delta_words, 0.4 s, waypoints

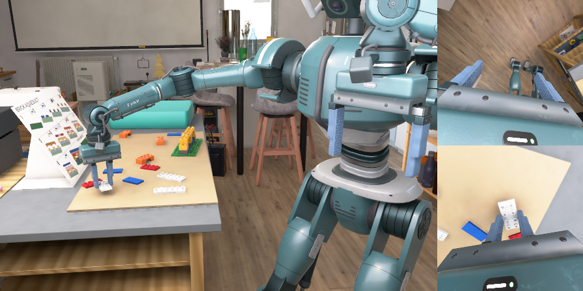R -356 448 1119, 0 100 -1, -86 0 -51, 31. L 218 185 548, -1 100 0, -64 -1 77, 110. Base. Camera 487, 0 29 96, 100 2 0

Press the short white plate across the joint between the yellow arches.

R right 68 up 38 away 145 cw 12 close 31 L right 0 B500500500
